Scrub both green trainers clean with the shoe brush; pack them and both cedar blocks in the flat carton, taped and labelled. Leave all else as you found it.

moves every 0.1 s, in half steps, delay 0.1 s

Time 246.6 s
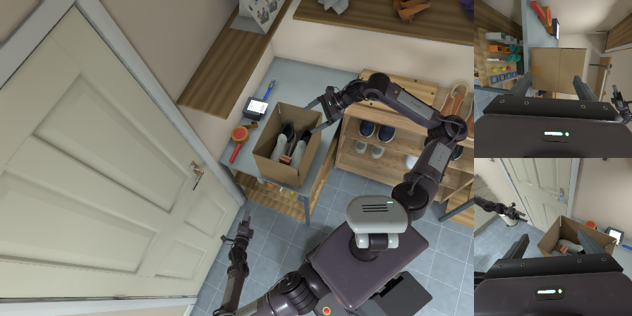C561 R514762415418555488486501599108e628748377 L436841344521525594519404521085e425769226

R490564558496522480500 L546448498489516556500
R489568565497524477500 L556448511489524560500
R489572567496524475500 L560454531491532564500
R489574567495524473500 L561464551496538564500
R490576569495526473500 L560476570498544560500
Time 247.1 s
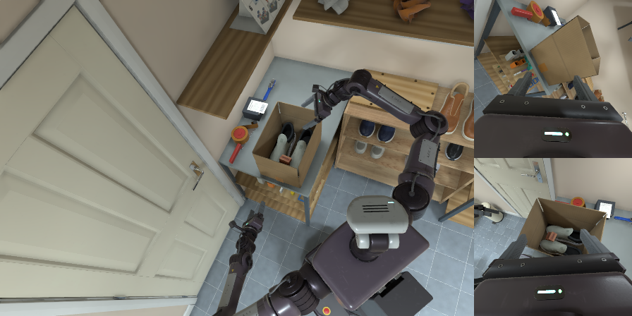C561 R511781433430571500508507599110e616750385 L450828349520545587572433518085e424759222

R490574569495526473500 L556484583499546557500
R490572567494526476500 L549488592502548554500e481534612
R490568562495524478500 L543492593501550549500
R493562558497522477500 L536494588502546542500
R493556551498520479500 L527494576503540535500
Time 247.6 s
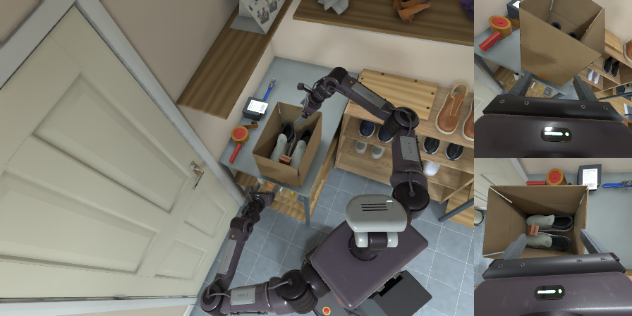C561 R507802452450586509533508594110e596750392 L464824374531558575595479477085e419768247

R494544540498518483500 L518496559501532527500
R496534530498514488500 L513496545501524520500
R499522519500510491500 L509496529503516514500
R500514509501506493500 L506496515500508509500
R501504502501504497500 L503498505500504504500
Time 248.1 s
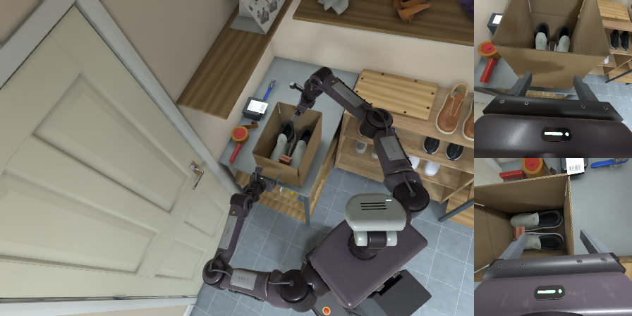C561 R506813462464592513546506589110e575748392 L468824388536564568589499454085e420768268

hold
L501498497
hold
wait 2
R501500490
hold
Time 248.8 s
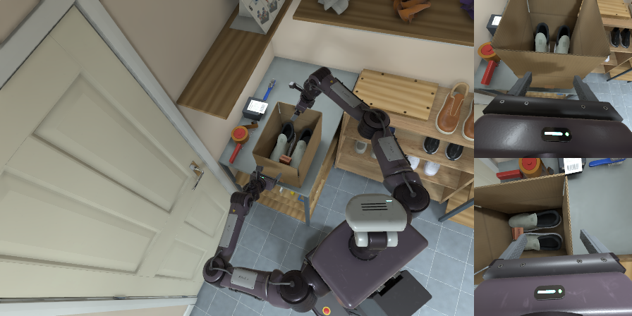C561 R506813463465593513547505588110e572747392 L468824389536564568588500453085e420767270

R502498492
R502496492
hold
hold
R501508493 L503500501
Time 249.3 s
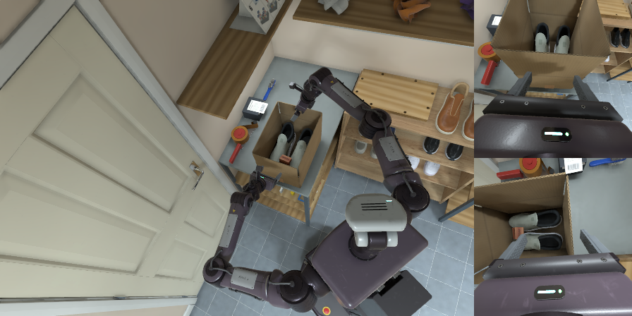C561 R506813463465593513547505588110e573748392 L468824389536564568588500453085e420767270

R499518494500498500500 L507504508500498500500
R500532496 L513508516
R500540496500498500500 L515508519500498500500
R500534496 L513506516
R499522494 L508504511500498500500
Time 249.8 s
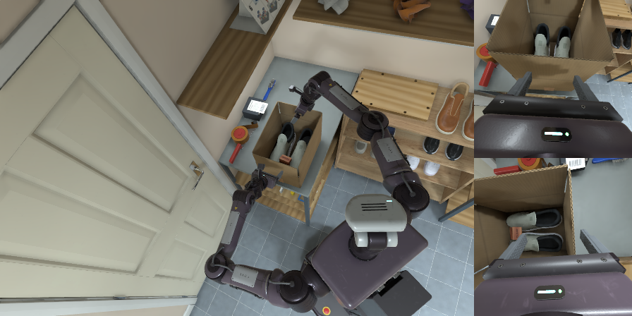C561 R505820463465593513545505589110e571751392 L470826392535564568589500454085e422769274

R498510488 L508500507
R496498480 L507498508
R491494471 L511496517
R487498464 L516498525
R484502458 L519502535
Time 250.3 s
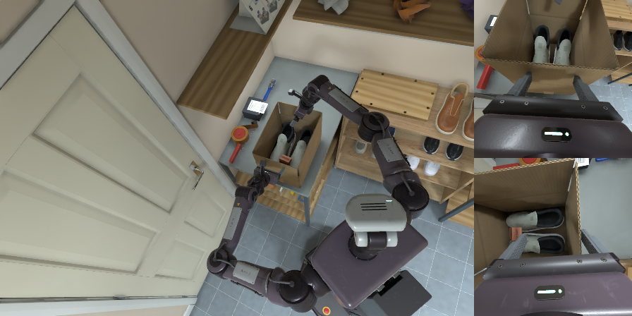C561 R504823460464593513545505589110e574753392 L473826397535564568589500455085e424769278

R482506453 L521506539
R481512451 L524510540
R478516451 L523514538
R479522452 L521520534
R481526456 L520526533
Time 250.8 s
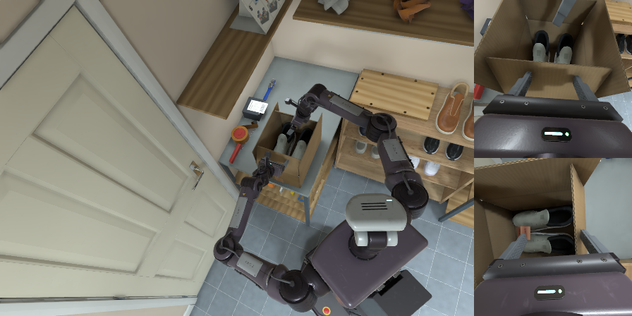C561 R499826450465593514546504589110e580757392 L478829408534565568589500455085e429771289

R483532459 L517528527
R483536464 L515530524
R485542467 L512534518
R488544473 L510536515
R490548478 L510540510
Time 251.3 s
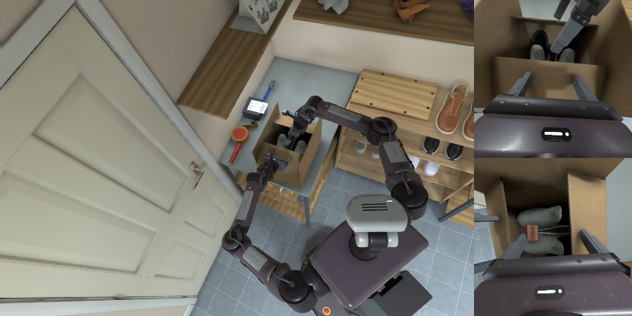C561 R494835441465593514546504589110e581762391 L482837415534564568589500455085e436774297

R492548481 L508540507
R494544485 L505540502
R493538483 L504538500
R492524481 L504530498
R490512481 L501522493
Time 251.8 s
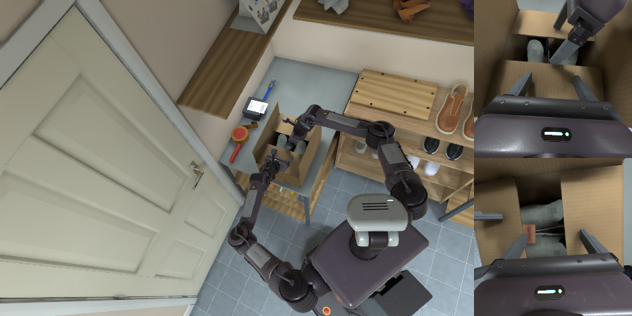C561 R494847440465593515547503588109e580767390 L483845418535564569589500455085e441778300

L492510481
L488498473
L479478457
L471458443
R498502492 L467446434
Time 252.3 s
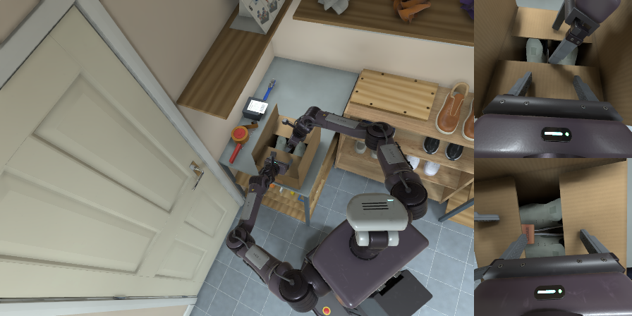C561 R493848438465593514546504589109e580768389 L482845414535564568589500455085e437778295

R498502492498498501500 L463442431
L454438436
L447436449
L437440480
L425448509
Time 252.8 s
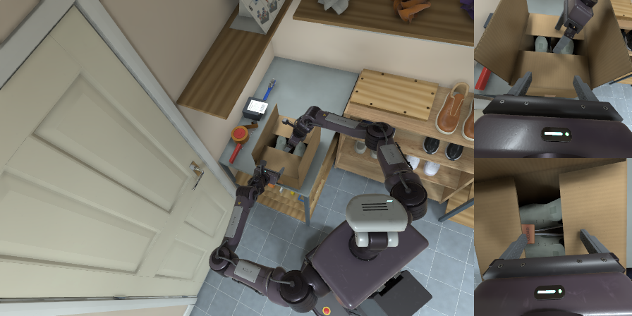C561 R493848438464592514546505589109e580768389 L470829397534564569589500455085e424770278

L422456533
L426466549499500498500
L440478557
L454492559
L478510553500500500500
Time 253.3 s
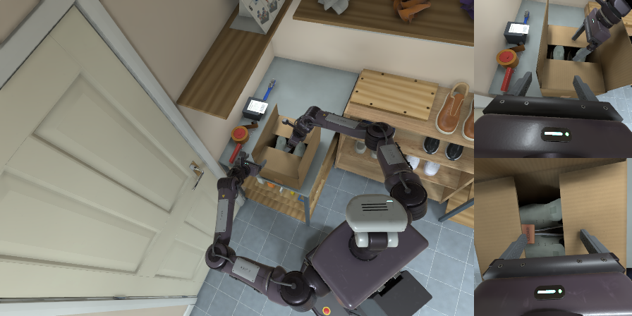C561 R493848438464592513546505589109e580768389 L450818407535564568589499455085e424763284

L501524545
L514530538
L517530532
L515526524
L510518515
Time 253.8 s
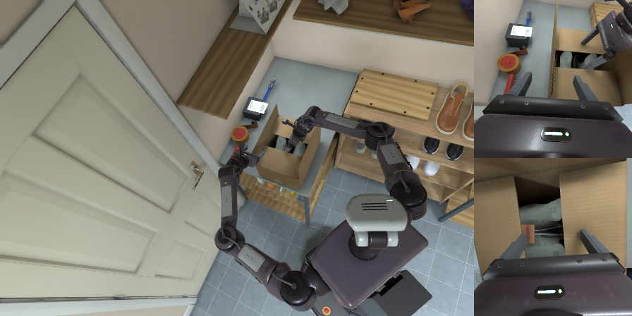C561 R493848438464592513546505589109e580768389 L450825420536564568589499455085e433764298

L506508506
hold
hold
hold
hold
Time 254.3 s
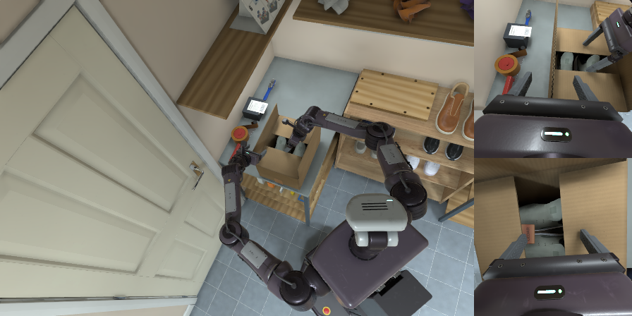C561 R493848438464592513546505589109e580768389 L451827423535564568589499455085e436765301

hold
L499498494
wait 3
L502498495500500500460
L502498495500500500460
L500500496500500500460
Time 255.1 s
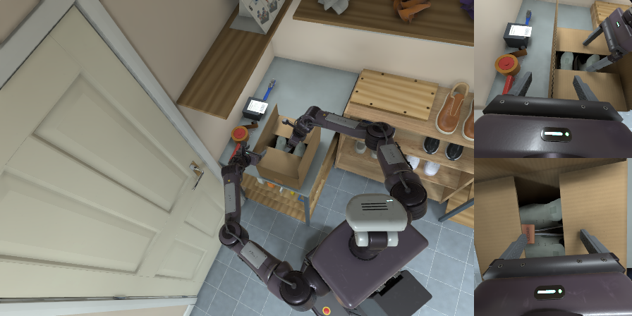C561 R493848438464592513546505589109e580768389 L451827423535564568589499455085e435765301

hold
L500498496500500500460
L500498496500500500460
L500498496500500500460
L500498496500500500462
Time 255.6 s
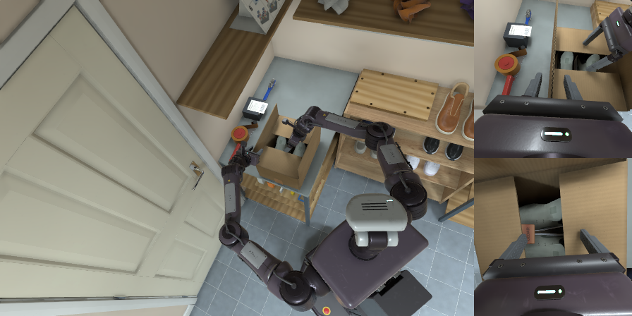C561 R493848438464592513546505589109e580768389 L451827423535565568589499455038e435765301

hold
hold
hold
hold
L508498493502502499500
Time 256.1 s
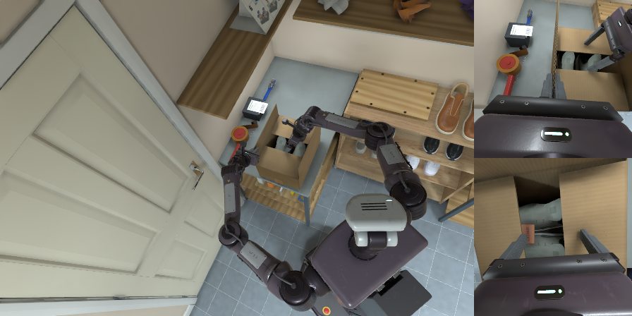C561 R493848438464593513545505589109e580768389 L450827423534565568589500455003e435765301

L510498493504502503500
L513498491507502510500
L518500488509502518500
L524500485512502523500
L527502483515502528500
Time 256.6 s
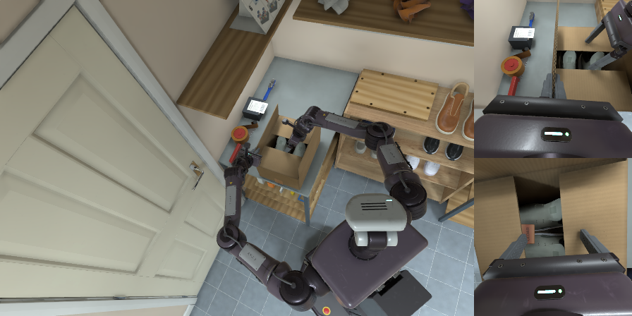C561 R493848438464593513545505589109e580768389 L452827422528564571589510456003e433765297

L530504484517502532500
L529506487517502532500
L529508487517502532500
L527510488518502533500
L527512488518502533500
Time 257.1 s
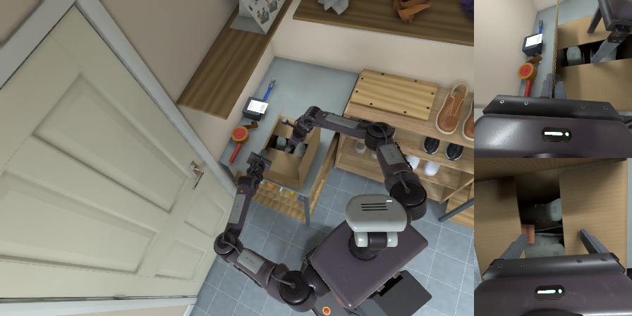C561 R493848438464593513545505589109e580768389 L458829418509558581581543460003e430768292

L526514488517502532500
L524514489516502530500
L522514490515502528500
R500496496 L516510491511502521500
R503486494 L512506493508502514500
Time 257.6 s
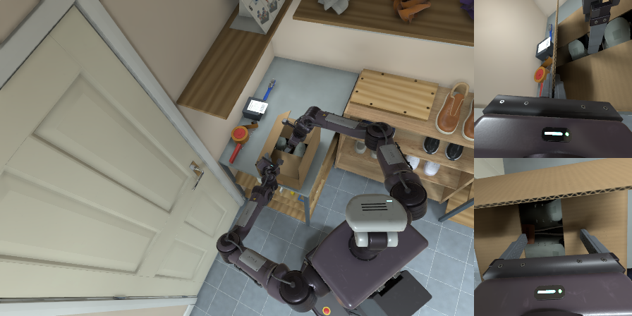C561 R493848438464593513545505589109e580768389 L464833416493545589563571469003e431771292

R509468491 L509504495505502509500
R517446486
R526430486
R528418485
R530416484
